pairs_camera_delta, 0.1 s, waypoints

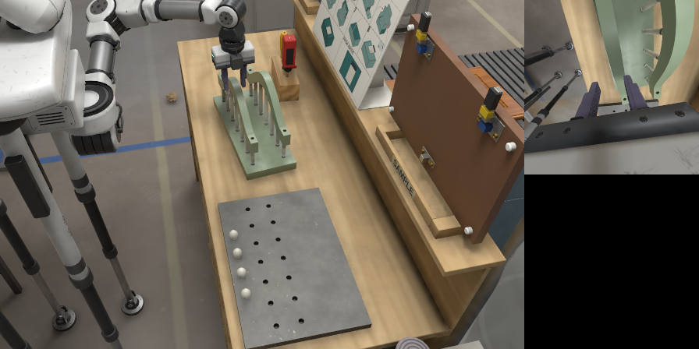R -80 -262 1402, 0 69 73, 95 -23 22, 40. Camera 1079, 0 -69 -72

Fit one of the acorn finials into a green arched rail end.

position x=+1 y=+91 z=-45 rotation rx=-0.5 ry=+0.1 rz=-0.3
